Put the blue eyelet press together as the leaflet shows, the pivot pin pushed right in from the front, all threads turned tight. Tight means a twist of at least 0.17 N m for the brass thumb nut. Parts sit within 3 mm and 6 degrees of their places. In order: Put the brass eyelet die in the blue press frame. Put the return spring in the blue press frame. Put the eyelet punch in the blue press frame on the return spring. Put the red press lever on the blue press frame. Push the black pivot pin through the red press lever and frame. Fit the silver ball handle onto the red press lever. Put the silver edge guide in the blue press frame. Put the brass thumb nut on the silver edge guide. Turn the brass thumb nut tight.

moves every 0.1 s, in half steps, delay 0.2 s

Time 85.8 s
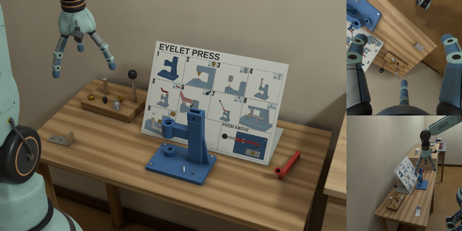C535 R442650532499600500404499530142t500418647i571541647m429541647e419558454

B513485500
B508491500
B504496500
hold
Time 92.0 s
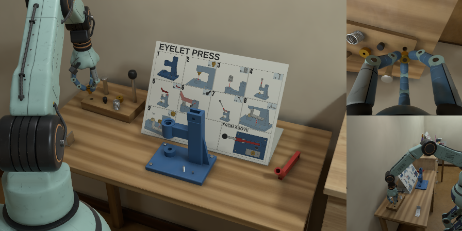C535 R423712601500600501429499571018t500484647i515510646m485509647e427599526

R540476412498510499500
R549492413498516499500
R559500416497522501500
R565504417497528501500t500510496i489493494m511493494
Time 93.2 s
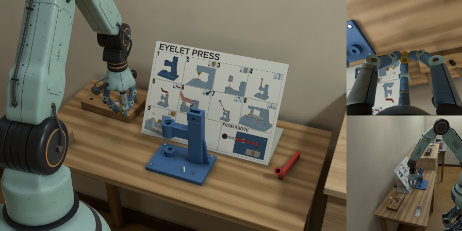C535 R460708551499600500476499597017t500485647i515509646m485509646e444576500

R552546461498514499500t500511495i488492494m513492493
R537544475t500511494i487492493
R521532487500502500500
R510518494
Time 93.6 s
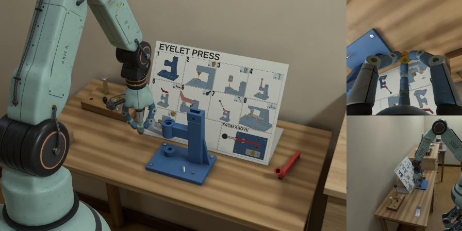C535 R473717541499600500491500600017t500485647i515509646m485509646e452580502

R505508498t500510496i489493494m512492494
Rt500508497i491494496m509494495
R500500500
Rm510494495
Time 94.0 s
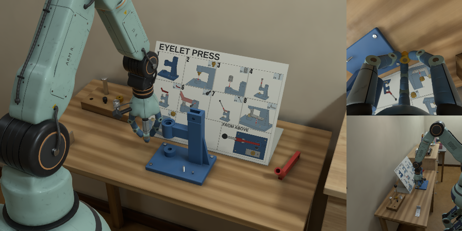C535 R475720540499600500492500600017t500485647i515509646m485509647e453581504

Ri491494495
R506500497
R517500491
R528500486
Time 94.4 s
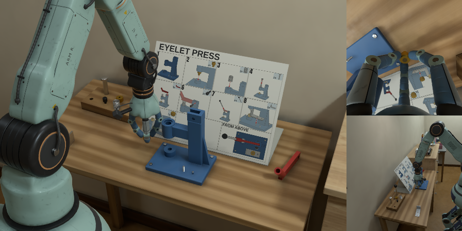C535 R475720540499600500492500600018t500484647i515509646m485509647e454581503

R538498482501500498500
R544498479
R546500480
R542502482t500510495i489493494m512493494
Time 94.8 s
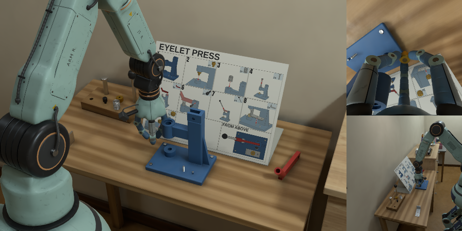C535 R482720536500600501492499600018t500484647i515509646m485509647e457581501

R535500483t500511495i488492493m513492493
R526500487i487492493
R517500491t500512495m514491493
hold
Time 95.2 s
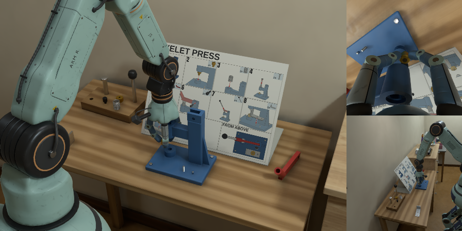C535 R490720533500600501492499600017t500485647i515509646m485509646e461582500

hold
R500500500
hold
hold
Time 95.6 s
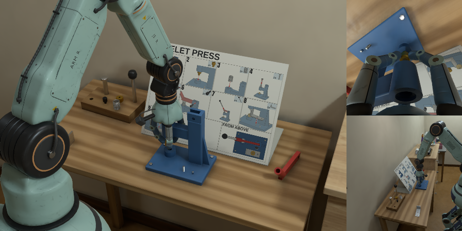C535 R492721532500600500492500600017t500485647i515509646m485508647e462582500

R500502500
R501506503499500497500
R501508503498500496500
R502510501
R500510500
R500510500
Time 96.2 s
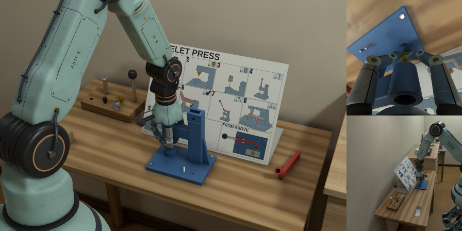C535 R492722532501600499492501600017t500485647i515509646m485508647e462583501

R500510500
R500512500
R500508500
hold
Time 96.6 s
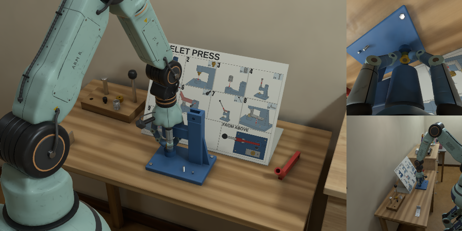C535 R492724532501600499492501600017t500485647i515509646m485508647e463585502

hold
R500500500t500509496i491494495m511493494
Rt500503499i497498499m504498499
Rt500499500i501501500m499501500
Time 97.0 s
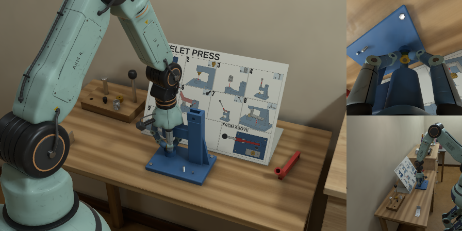C535 R492725532501600499492501600017t500485647i515509646m485508647e463585502

Rt500497500i503502500m497502500
Rt500495500i504502500m496502500
Rt500490499i508504500m493504499
Rt500492499i505502500m495503499
Rt500496499i502501500
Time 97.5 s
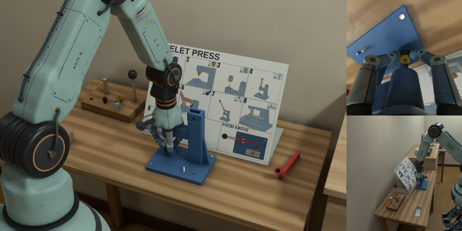C535 R492725532501600499492501600025t500481647i518512646m482510647e463585502

R500498500m499500500
R497486501i499499500
R494474503
R479476509501500498500
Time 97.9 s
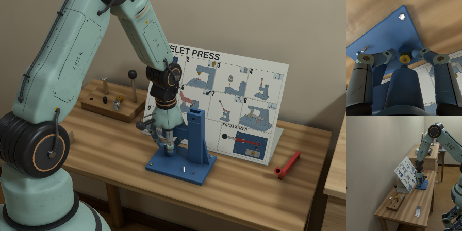C535 R492725532501600499492501600035t500475646i522513646m478513646e463584502

R463488516
R453494522
R452496524
R453490522
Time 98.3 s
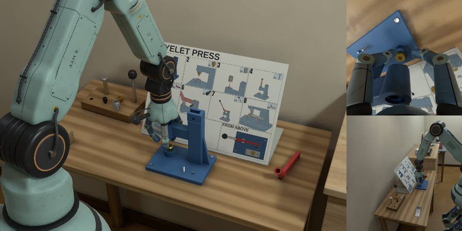C535 R486720535502600500492500600034t500475646i522513646m478512646e457581501

R452482524
R447464530499502502500
R443450536499506502500
R443446553502518501500
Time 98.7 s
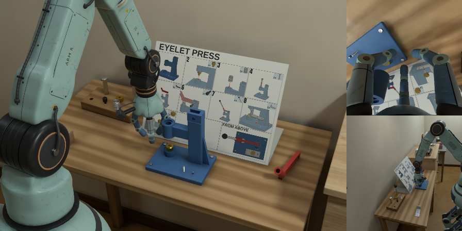C535 R476717540502600500492501600034t500475646i522512646m478512646e450579502

R443454569502528501500
R448464581502536501500
R451470587501542503500
R453476591501544503500
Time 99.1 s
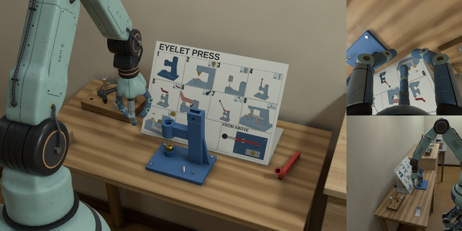C535 R463707552502600500507500600034t500475646i522512646m478512646e442576502

R453482591502544501500
R457496593503542502500
R459512592503538502500
R469532579501530503500
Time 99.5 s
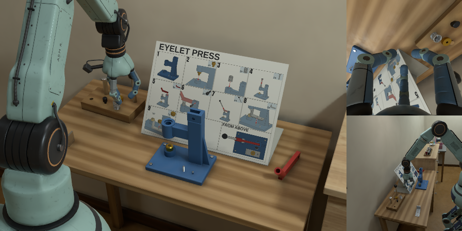C535 R453702572502600499539500592034t500475646i522512646m478512646e438582510

R479544562501522503500
R488544537502512501500
R495536513
R499522502
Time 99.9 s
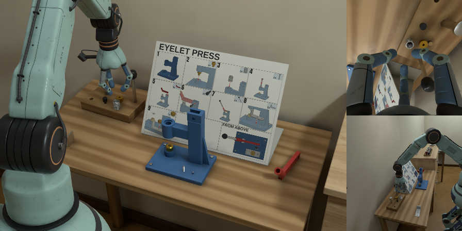C535 R447709587500600499557501582034t500475646i522512646m478512646e437593521

R500508500502500501500
hold
hold
R502512501
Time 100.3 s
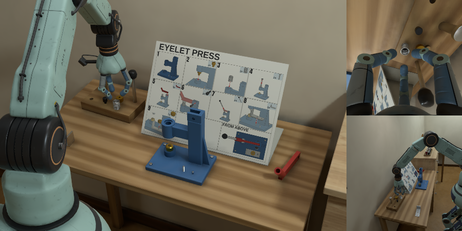C535 R446713588500600500558500582034t500475646i522512646m478512646e437595522

R501524503502500501500
R501532503
R500536500
R500532500
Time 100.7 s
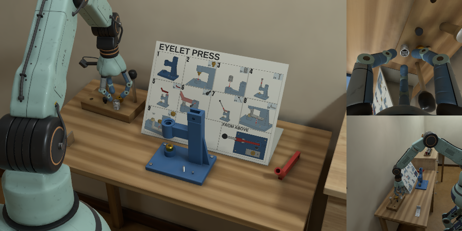C535 R446716589499600500558500582034t500475646i522512646m478512646e438597523

R499522502
R500510500
hold
hold
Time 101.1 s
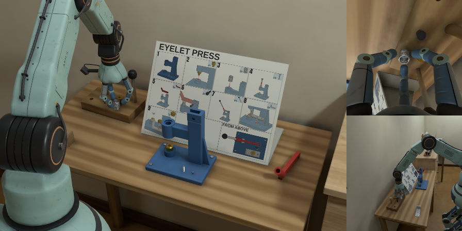C535 R446722589499600500558500582034t500475646i522512646m478512646e438600525

Rt500504500i496498500m504498500
hold
Rt500504500m504498500
Rt500504500i496498500m504498500
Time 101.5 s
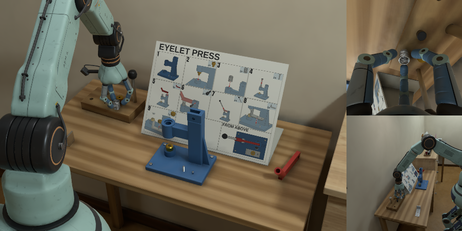C535 R446722589499600501558500582029t500478646i519511646m480511646e438600525

Rt500504500i496498500m504498500
Rt500504500m504498500
Rt500504500i496498500m504498500
Rt500501499i498499499m503499499
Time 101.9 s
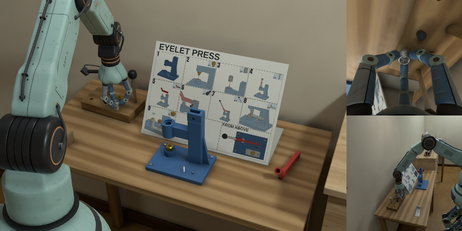C535 R446722589499600501558500582021t500482647i516509647m484509647e438600525

Rt500504498i494496497m506496497
Rt500507496i490494494m510494494
R500492500t500508496i489494494m511494494
R500478500i490494495
R507458492500498500500m510495495
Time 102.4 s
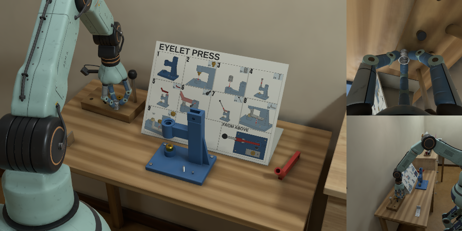C535 R446722589499600500558500582018t500482646i515508646m485508646e438599525

R517444478499496502500t500507497
R530434459497492505500
R539432444494488506500
R545432436494488506500
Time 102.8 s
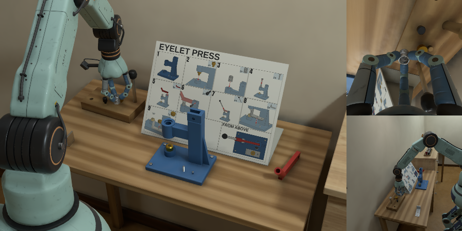C535 R449712586498600501556500583018t500483646i515508646m485508646e439591519

R549434434495486509500
R552434433495484509500
R556438430496482507500
R556446429496478507500
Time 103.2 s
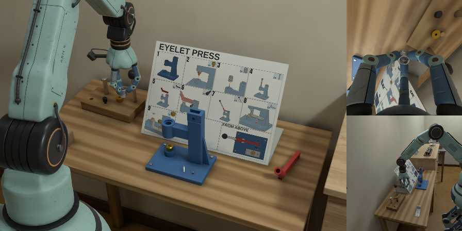C535 R458698572493600497547506588018t500483646i515508646m485508646e443580506

R559454428495476509500
R566460425495472509500
R567470426498468508500
R569480427498464508500
